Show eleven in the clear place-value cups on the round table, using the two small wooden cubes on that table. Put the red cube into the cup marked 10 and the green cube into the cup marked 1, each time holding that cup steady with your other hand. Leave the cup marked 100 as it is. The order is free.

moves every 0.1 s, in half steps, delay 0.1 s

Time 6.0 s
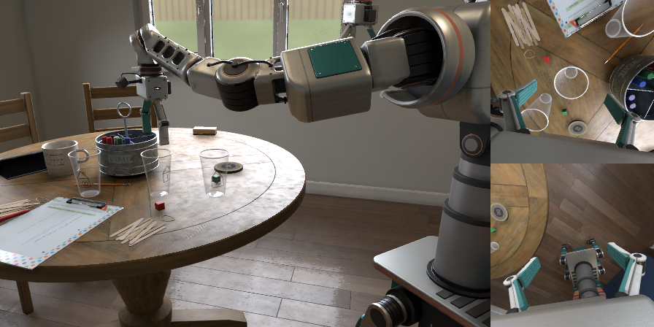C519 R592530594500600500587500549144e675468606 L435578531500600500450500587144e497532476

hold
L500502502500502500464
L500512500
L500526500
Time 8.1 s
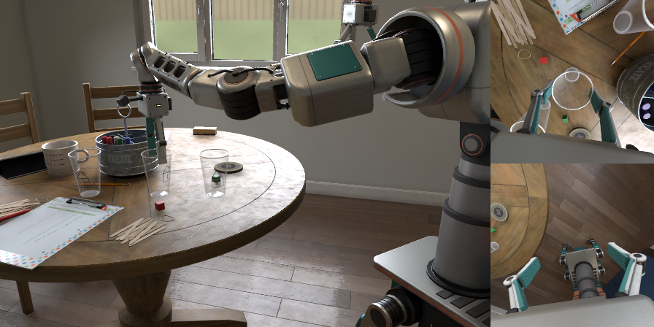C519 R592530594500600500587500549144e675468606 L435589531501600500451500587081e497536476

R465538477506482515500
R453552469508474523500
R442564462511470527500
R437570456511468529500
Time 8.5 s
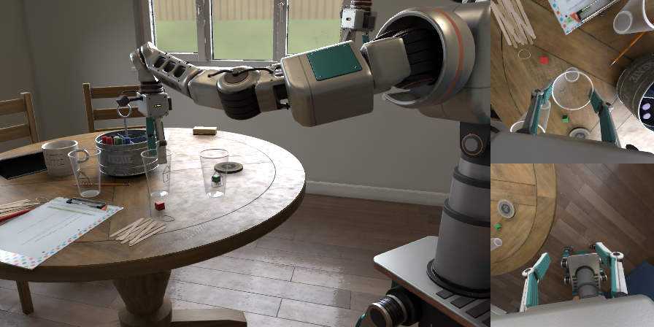C519 R587536591492600503582505557104e674471608 L435589531501600500451500587081e497536476

R435572453511468529500
R433574451511468531500 L500498500
R433574451511468531500 L500486502
R433576451511466531500 L507472507
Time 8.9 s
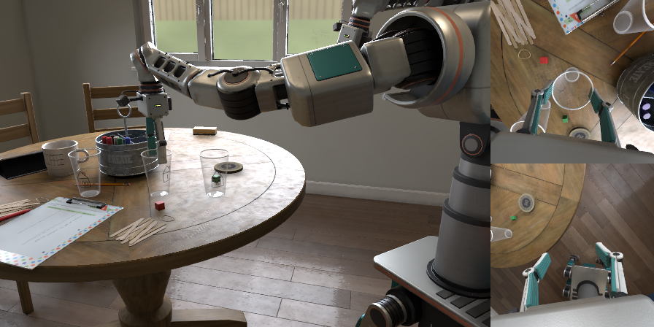C519 R575548584475597507568513573104e670479610 L435589531501600500451501587081e497536476

R433576451511466531500 L533460529
R435576453511466531500 L563458550
R435574453511468531500 L587466567
R435574453511468531500 L598476574
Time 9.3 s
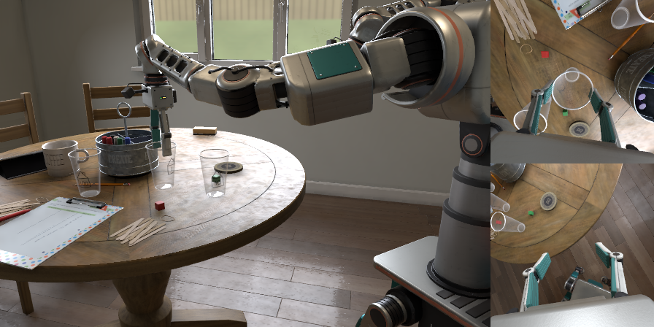C519 R563562575457590507549517585104e665489611 L440583535500600500451500587081e497535475

R435572454511468531500 L604484576
R437568456513466529500 L608490573
R439566458513468529500 L610494571500500498500
R442562460513468531500e478586498 L614496569
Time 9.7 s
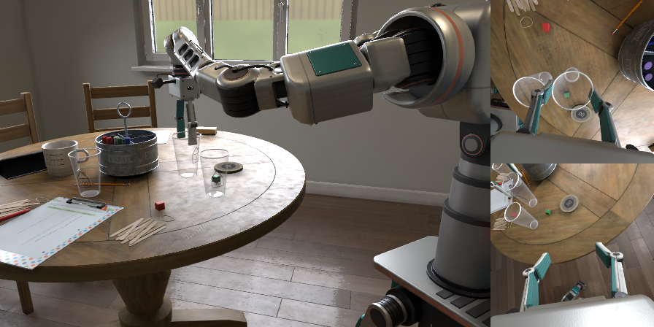C519 R552574567441581503528518594104e659500611 L457579547500600500451500587081e497535476

R444558464511468531500 L615500562
R448556467511466531500 L617502558500500498500
R451550471511466531500 L620504552
R453546473513468531500 L623508543
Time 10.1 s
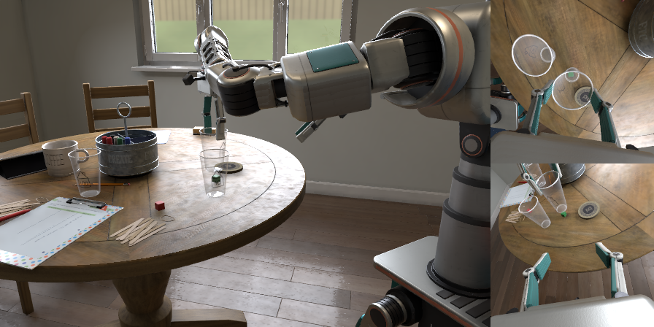C519 R542584560428569495506513599104e655515610 L477579558499600500451500587081e497535479

R458538478513468531500 L625512527
R460534480511468529500 L626518509
R458532484511474525500 L617522480
R452534487508480519500e490566477 L608528453
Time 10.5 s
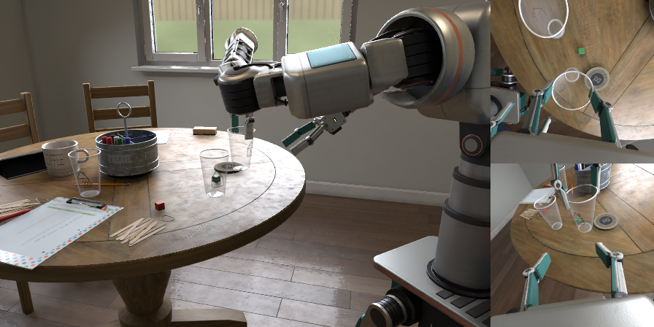C519 R534591555419556484484505599104e654528609 L499581564499600500451500587081e498536482

R442538486505488512500e478566462 L581532429
R436540485e467562449 L558534422
R438538484e462548448 L530530443
R446532487500502500481e463530452 L513524470
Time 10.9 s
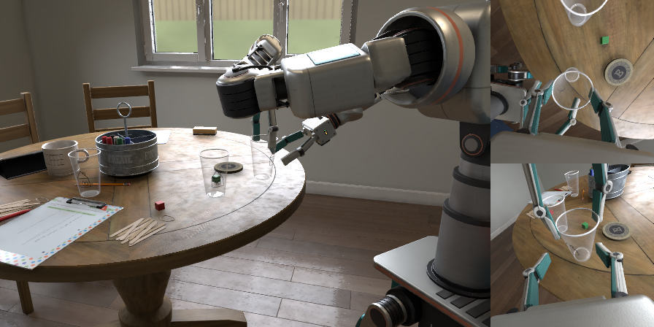C519 R525598552416550478474500597104e651539603 L515586554499600500451499587081e497537473

R461522494500502500500e472516463 L503514492
R476514497e481506476
L500502500
R496504498
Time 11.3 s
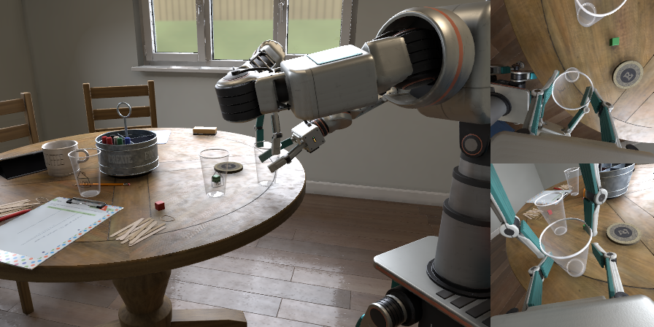C519 R517602551416550478475500597085e645542596 L516589550500600500451500587081e497537469

hold
R498500500500500500484 L500502500500500500522
R500500500
hold
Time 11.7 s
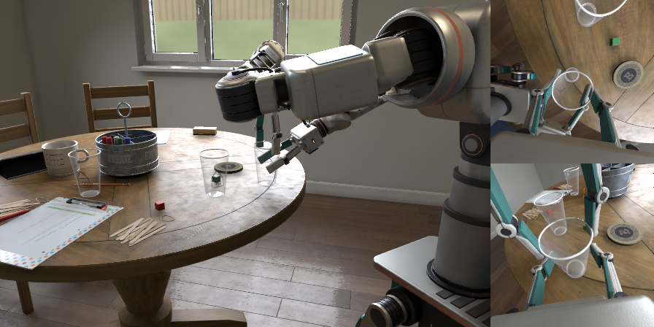C519 R516603550416550478475500597071e645542596 L516589550500600500451500587088e497538469

hold
hold
hold
L500486500
L498468500
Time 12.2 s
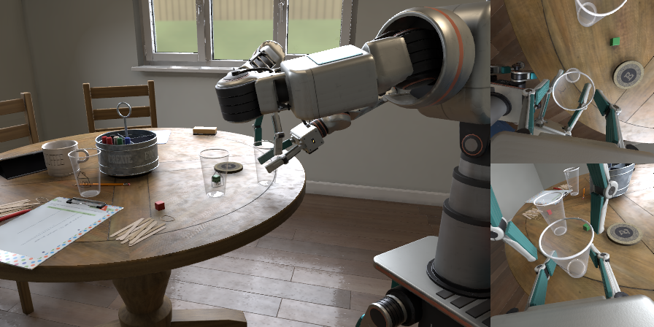C519 R516603550416550478475500597071e645542596 L516589550500600500451500587103e497538469

L490436501500494500500
L474420503500488500475
L439436508500480500500
L405472514498476500460e499490506
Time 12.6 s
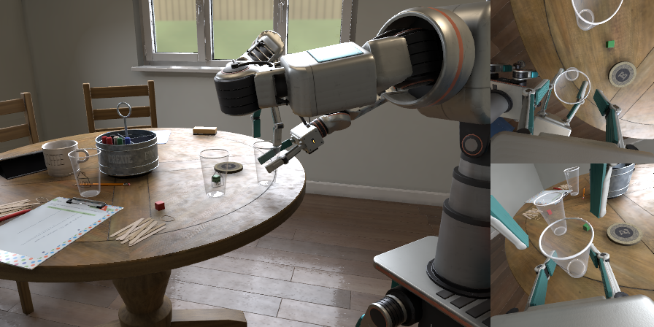C519 R516603550416550478475500597071e645542596 L514578551500600500447500585103e496531470

L383514516498476500460e503514508
L381544516500478500472e505530510
L385564514500480502500
L393580513500482502500
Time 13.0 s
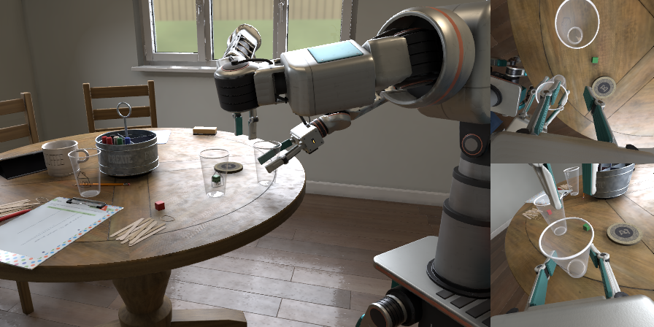C519 R516603550416550478475500597071e645542596 L497579553501600499437501578052e496533471

L405594512500482504500
L421600510502480504500
L446590508502482504500
L470570503502488504500
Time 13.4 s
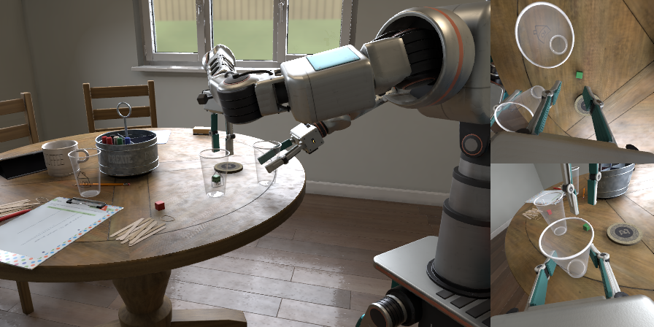C519 R516603550416550478475500597071e645542596 L480594555501600499428501570052e498540475

L488542501
hold
L500506500500498502500
L500502502
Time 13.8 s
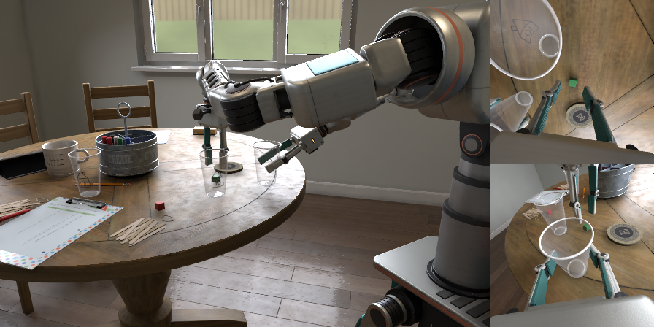C519 R516603550416550478475500597071e645542596 L476603556500600500425500566052e499544475

hold
hold
L500512500
L500526502
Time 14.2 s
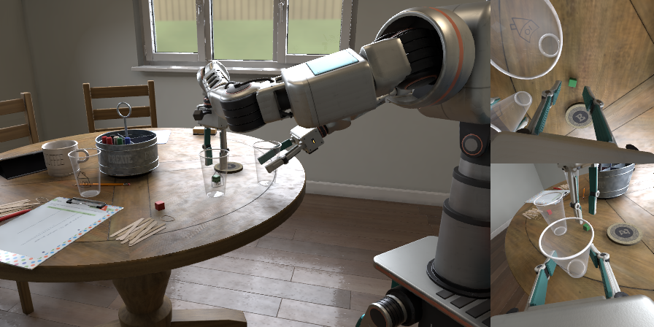C519 R516603550416550478475500597071e645542596 L476603556500600500424500565052e499544475

L498546502
L498556502500500500483
L498552500
L500536500
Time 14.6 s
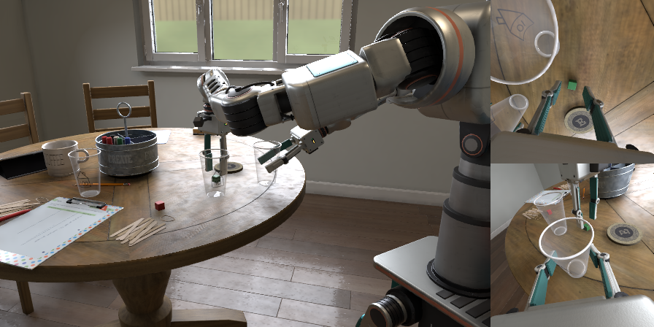C519 R516603550416550478475500597071e645542596 L476610556500600499424500565052e500547476

L500518500
hold
hold
L500500500500500500478
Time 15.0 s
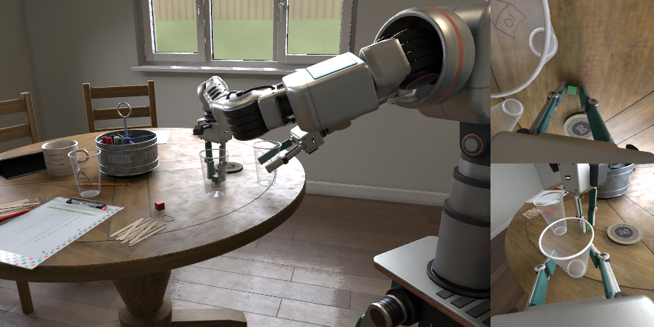C519 R516603550416550478475500597071e645542596 L476614556500600500424500565035e501549476

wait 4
L500500500500500500492
hold
hold
L500486500
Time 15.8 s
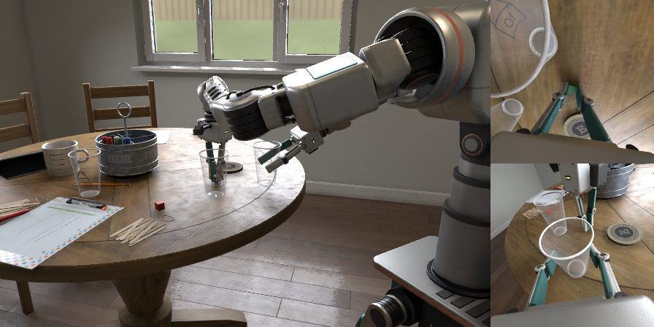C519 R516603550416550478475500597071e645542596 L476614556500600500424500565019e501549476

L502468500500502500500
L510434499502508500500
L526406497500514498500
L546390493500516498500
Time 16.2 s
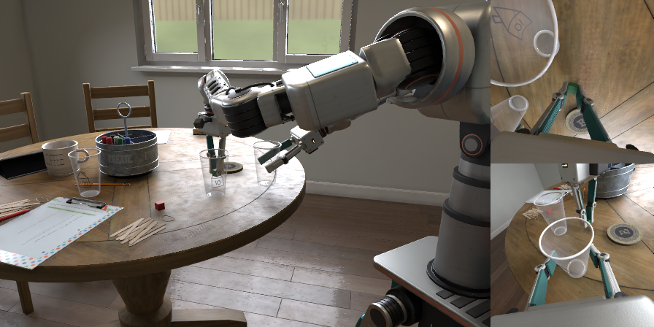C519 R516603550416550478475500597071e645542596 L477605556499600501427499568019e499545474

L563390491498518498500
L577396488498516498500
L587402487498516498500
L597412486498518498500
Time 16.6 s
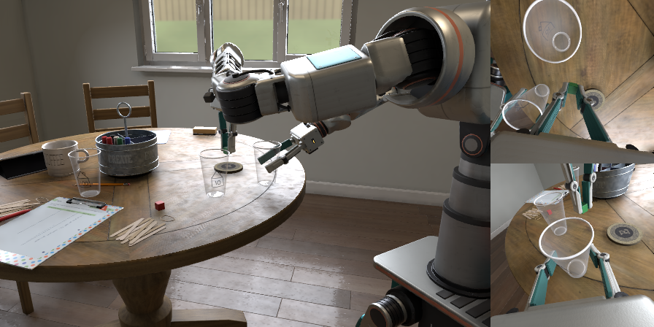C519 R516603550416550478475500597071e645542596 L488588555499600501433499574019e498539472

L605420485498518498500
L613440484498522496500
L613464484498524496500
L589514489498522496500
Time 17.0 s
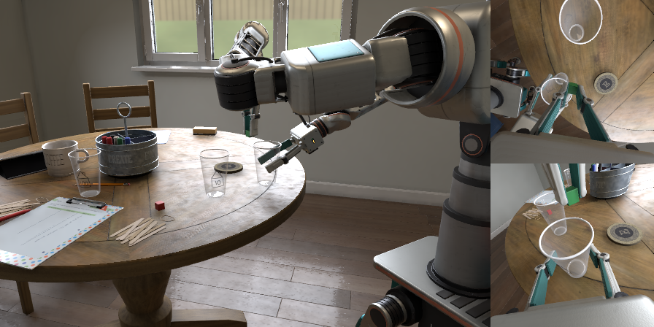C519 R516603550416550478475500597071e645542596 L506575552499600501442499582019e496531471

L555558492500518498500e506538495
L526588497500512498500e509556493
L510592499e511556489
L504580500e511546491
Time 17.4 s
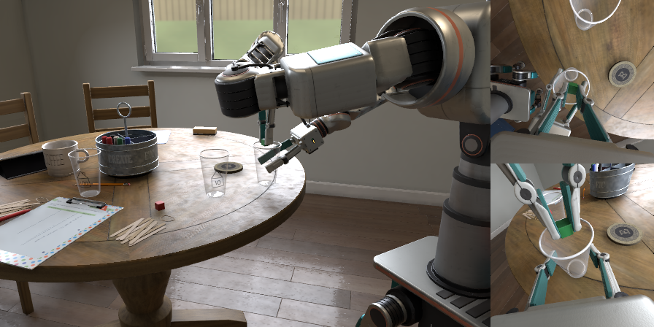C519 R516603550416550478475500597071e645542596 L515585551500600500451500587019e497535470

L502566500
L500546500
L500530500500500500514
L500514500500500500507
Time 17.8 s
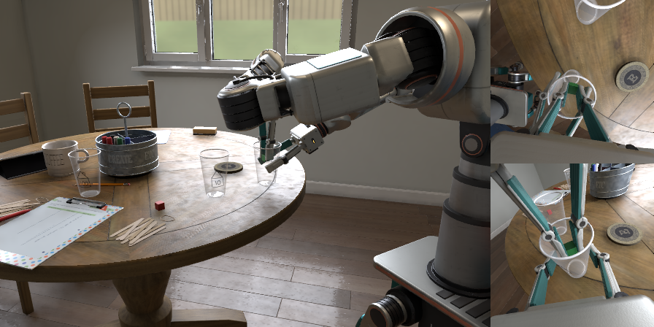C519 R516603550416550478475500597071e645542596 L516595551500600500451500587019e498542469

L500506500
hold
hold
hold
L500486500
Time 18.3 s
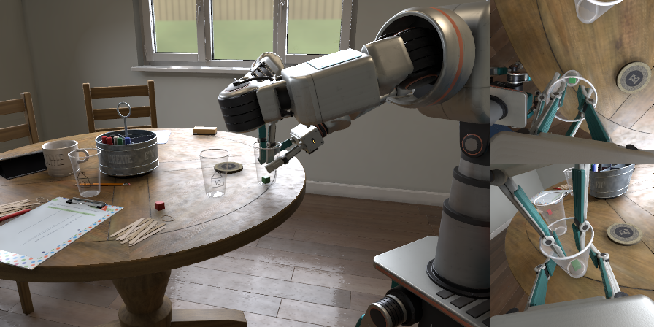C519 R516603550416550478475500597071e645542596 L516597551500600500451500587026e499543469

L500468500
L500442500
L500420500
L500404500
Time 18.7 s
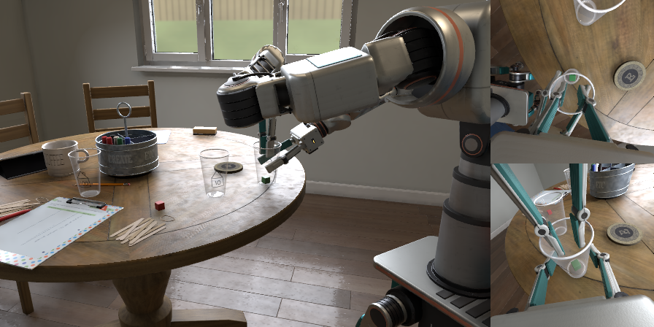C519 R516603550416550478475500597071e645542596 L516590551500600500451500587026e498540469

L500406500
L500450500
L500498500500500500540
L500520500500500498540
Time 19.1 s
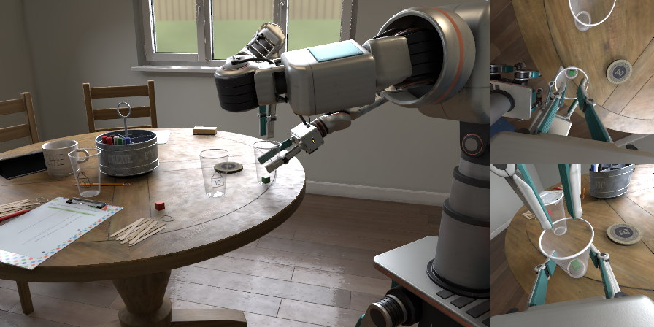C519 R516603550416550478475500597071e645542596 L516578551500600500451500587026e496532471

L500516500500500500540
L500504502500500500540
L500502500500500500540
L500500500500500500540
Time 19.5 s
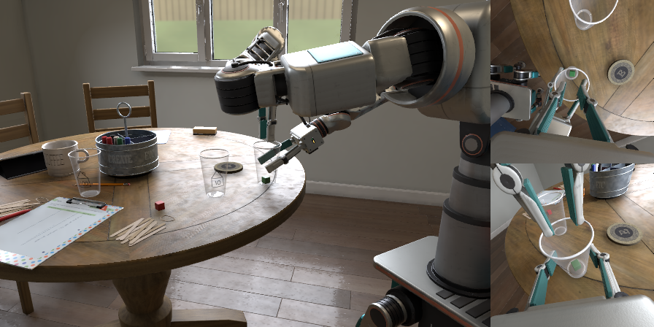C519 R516603550416550478475500597071e645542596 L516580551500600500451500587040e496533471

L500500500500500500540
L500500500500500500538
hold
L500500500
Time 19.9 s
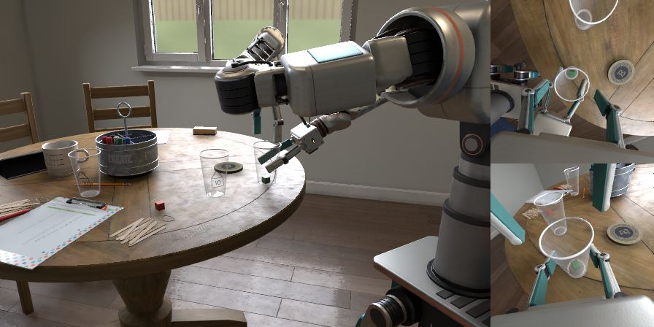C519 R516603550416550478475500597071e645542596 L516580551500600500451500587105e496533471

L500502500
L500510500
L500522500
L500536500
L500544500500500500490
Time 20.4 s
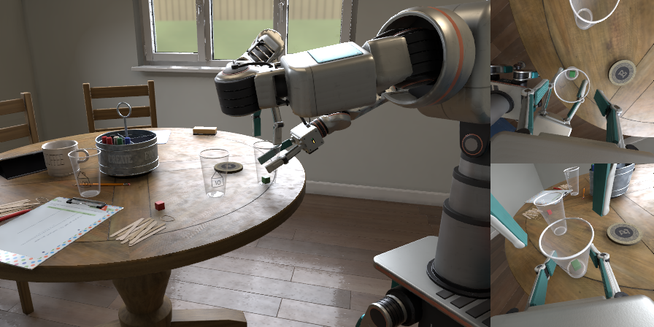C519 R516603550416550478475500597071e645542596 L516582551500600500451500587105e497534471

L500538500
L500528500
hold
L500506500
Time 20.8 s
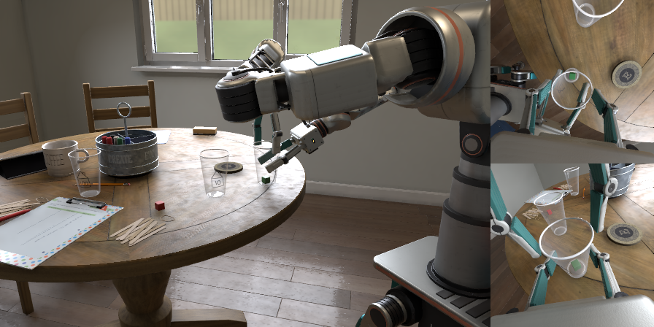C519 R516603550416550478475500597071e645542596 L516588551500600500451500587095e497538470

hold
R500500500500500500529 L500500500500498500484
hold
L500500500
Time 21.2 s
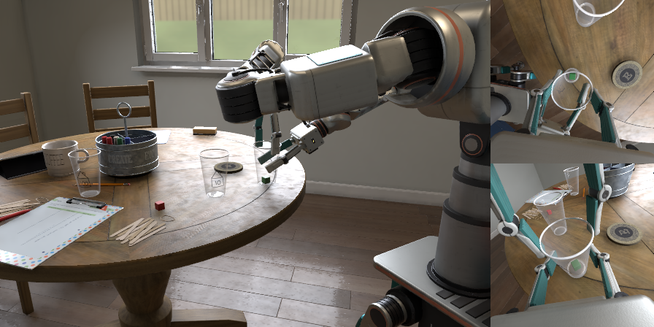C519 R516603551416550478475500597071e645542596 L516589551500600500451500587081e497538470

hold
hold
hold
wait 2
R515492505 L498490504500502500495e501504506
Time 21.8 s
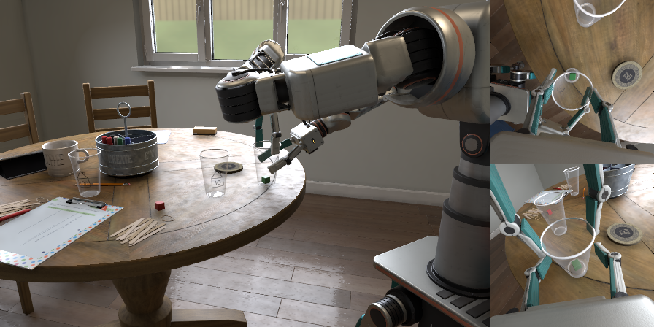C519 R516603550416550478475500597100e645542596 L516589551500600500450500587080e497538470

R531482509 L491480513
R556466516 L468476538
R575456520 L438478557
R568458519 L408484558
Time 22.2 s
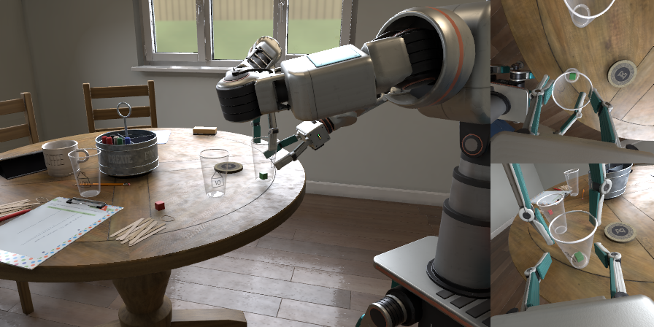C519 R523599552416550479475500597100e649542600 L512586555501600500451500587079e497538472

R552468515 L390490542
R527482507 L377492521
L374494505
L371496493
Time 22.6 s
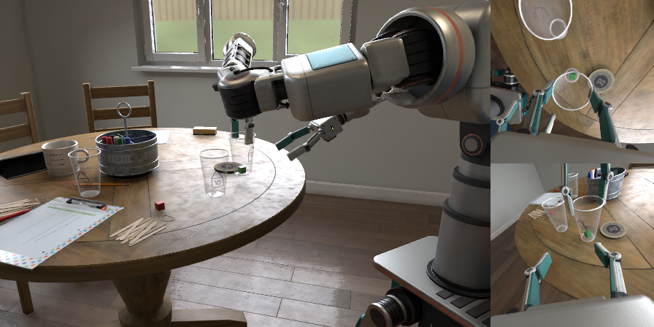C519 R531594554416550479475500597100e657539609 L494584562501600499451501587079e498538480

L372498485
L373498475e503506508
L374498469
L377502461
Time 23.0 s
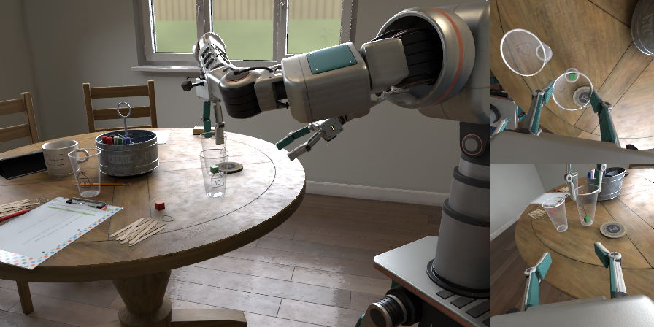C519 R531594554416550478475500597100e657539609 L472583559502600500451501587079e498537482

L379502454
L384504446
L389504437
L397508422
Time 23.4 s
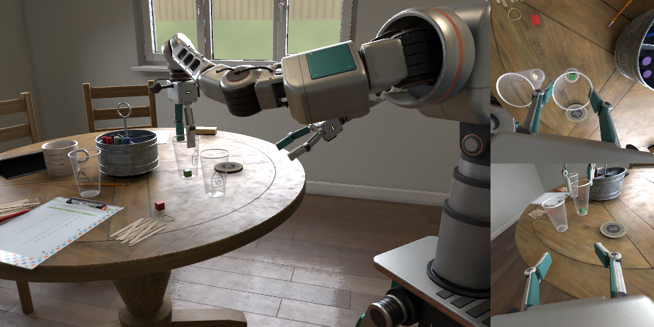C519 R531594554416550478475500597100e657539609 L451584551502600500451501587079e499537485

L408510413
L434516406
L460520410
L483520435
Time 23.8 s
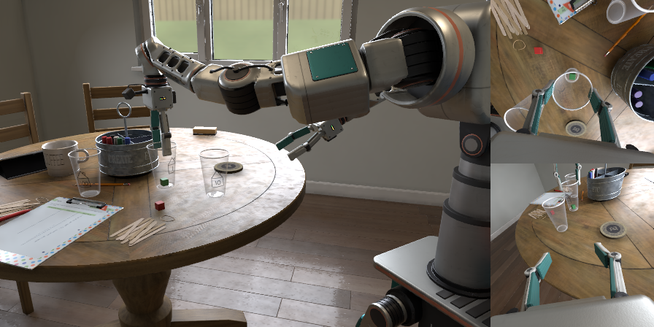C519 R531594554416550478475500597100e657539609 L436586537501600500451501587079e498535483

L495518468500500502524
L499512492500500500500
hold
hold
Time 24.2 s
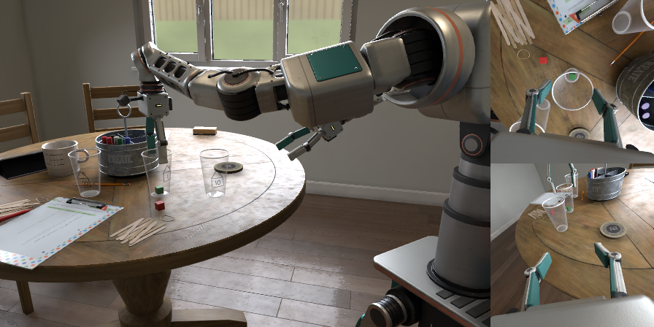C519 R531594554416550478475500597100e657539609 L435589531500600500451500587102e497537475

hold
L500500500
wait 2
R502500498498496504504 L500488500
R506500497499490506500 L502472500
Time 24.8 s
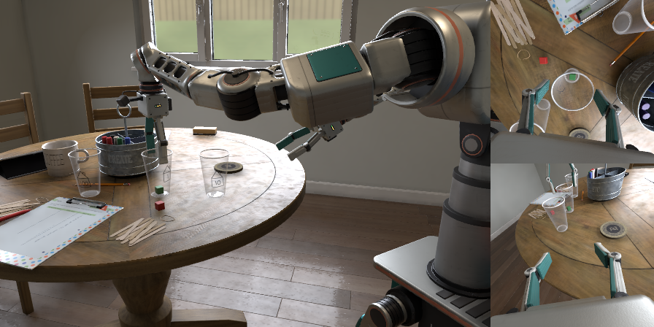C519 R531594554416550478475500597100e657539609 L435589531500600500451500587103e497537476

R510502495495482511500e519516510 L506446499500502500500
R511502493493476515500e523516512 L516426498500506500505
R511502489492472519500 L544424499500512500500
R509500489492470519500 L574436500500516500500
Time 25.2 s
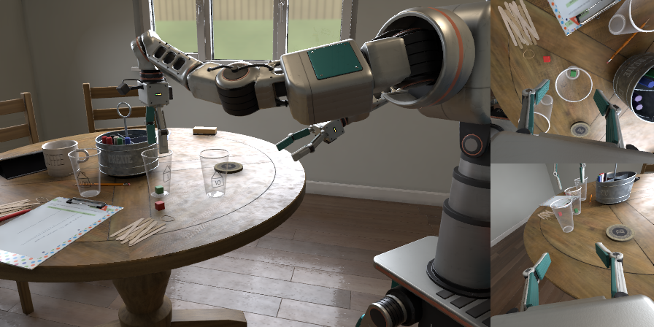C519 R533594553416542466462501593104e661542611 L438577531500600500454499589104e496533473

R505500491494476517500 L598456498500516500500
R504500496495482511500 L610474497500516498500
R502502498497490506500 L616490496500514496500
R500500500 L618500498500514496500
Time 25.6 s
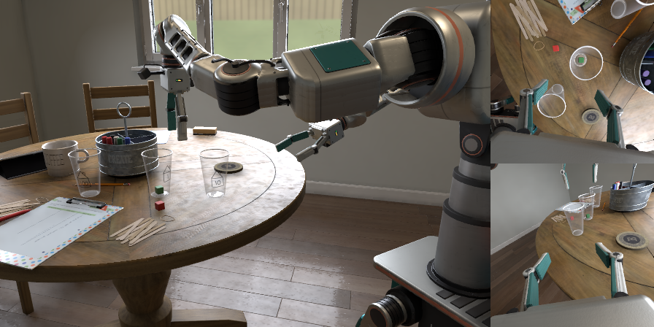C519 R534594552418534454451500587104e660539611 L456571530498600501463499593108e496531460

L616516496498516496500
L606528497500516496500
L580538498499516494500
L548538499500512496500
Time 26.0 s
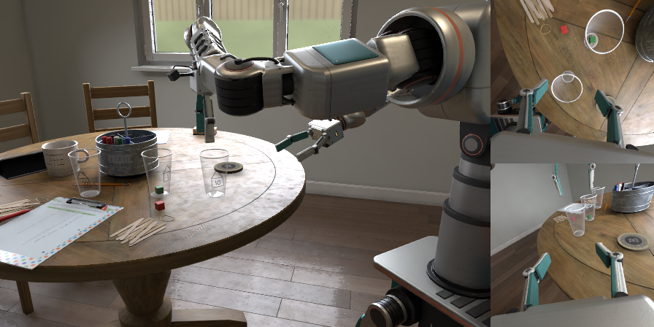C519 R534594552418534454451500587104e660539611 L472574530498600500470499595108e497530452

L522528500500508496500
hold
hold
hold
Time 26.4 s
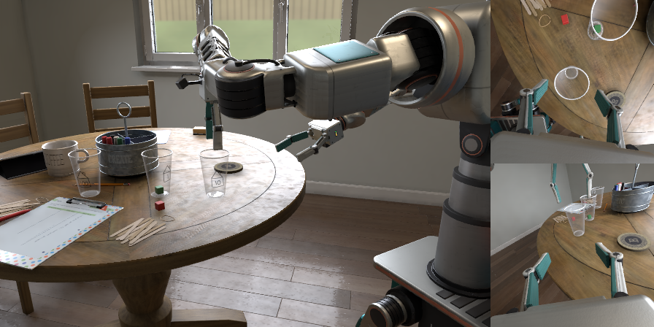C519 R534594552418534454451500587104e660539611 L477578530500600500475500597108e498531450

L500512500
L502526500
L502544498
L502554498500500500488
L500548498
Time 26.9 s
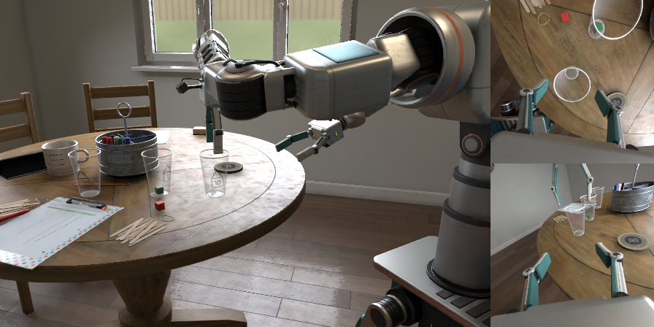C519 R534594552418534454451500587104e660539611 L477582530500600500475500597108e498532449

L500534500
hold
hold
hold
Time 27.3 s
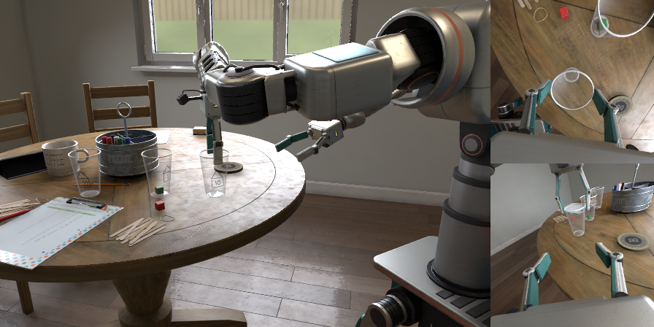C519 R534594552418534454451500587104e660539611 L477589529500600500475500597096e499534448

L500502500500500500484
hold
L500500500
hold
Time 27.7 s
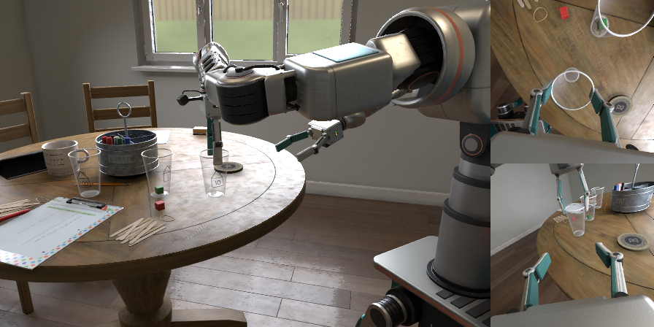C519 R534594552418534454451500587104e660539611 L477589529500600500475500597083e499534448

L500500500500500500497
hold
hold
L504488502
L515474505
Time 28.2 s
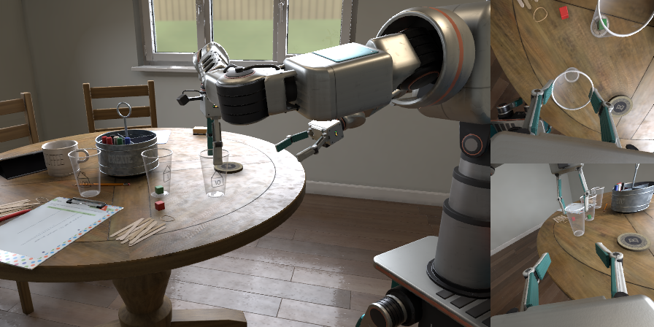C519 R534594552418534454451500587104e660539611 L477589529500600500475500597081e499534448

L548470515
R500500498 L583474528
R491504495 L611484539
R479510488 L621492542
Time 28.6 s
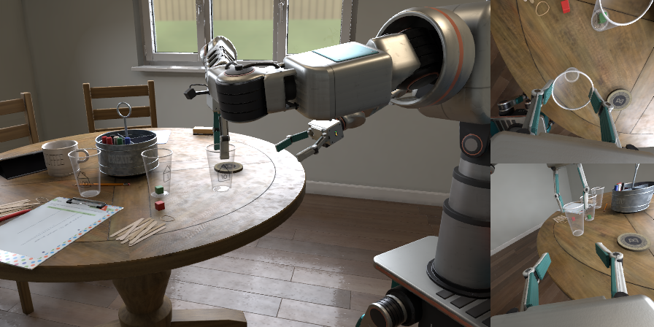C519 R534594552418534454451500587104e659540610 L487584532500600500475500597081e498533450

R461518478 L625498541
R446526467 L623504541
R442528464 L615516538
R444526468502500500483 L598526532
